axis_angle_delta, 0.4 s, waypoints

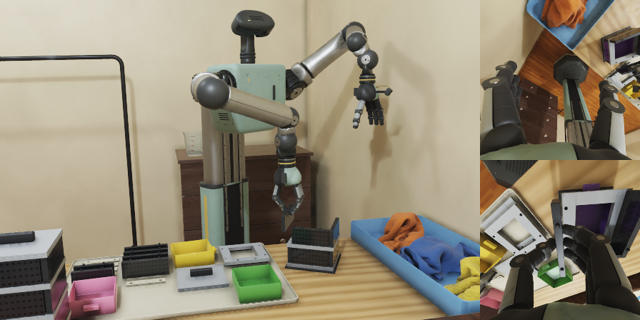R 417 -181 180, 3 1 -100, 89 46 3, 6, tips 0 -13 144, 23 11 146, 0 11 147, -23 11 146. L 482 204 445, 0 0 -100, 0 -100 0, 126, tips 0 76 145, 23 -74 147, 0 -74 147, -23 -74 147. Base. Camera 1373 -1314 607, -71 68 -17, 69 72 -3

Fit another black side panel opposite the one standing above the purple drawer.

right position: 0.8 0.9 -1.7; rotation: -0.09 -0.21 -0.97 1.3; gripper: 0.0; thumb: 0.0 1.7 -0.8; index: 0.0 -1.0 -0.4; middle: 0.0 -1.1 -0.4; ring: 0.0 -1.0 -0.4
left position: -0.1 -0.1 0.0
base: 0.0 0.0 0.0
